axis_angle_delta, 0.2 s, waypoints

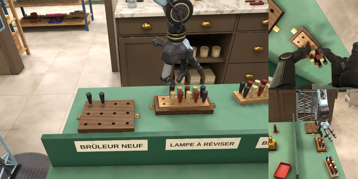R 845 115 105, 6 6 -100, 66 75 8, 20, tips 0 -19 172, 30 125 157, 0 24 178, -30 118 163. Base. Camera 746 -587 574, -7 81 -59, 100 6 -4

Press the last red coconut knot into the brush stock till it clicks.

position: 0.0 0.1 -1.6; rotation: 0.85 -0.49 0.16 0.5; gripper: 2.9; thumb: 0.0 -1.0 0.6; index: 0.0 0.0 0.0; middle: 0.0 -0.1 0.0; ring: 0.0 0.4 -0.4
base: 0.0 0.0 0.0
